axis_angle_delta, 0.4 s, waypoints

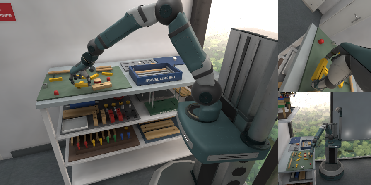R 619 -260 60, -3 -23 -97, 99 -14 0, 46, tips 15 6 124, 15 89 125, 6 44 67. Base. Camera 378 573 460, -7 -87 -49, -100 8 1

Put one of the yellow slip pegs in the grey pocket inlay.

position: -5.8 -6.2 3.6; rotation: 0.13 -0.03 -0.99 9.7; gripper: 3.0; thumb: 0.0 1.0 0.0; index: 0.1 -0.7 0.0; middle: 0.0 0.0 -0.3
base: 0.0 0.0 0.0
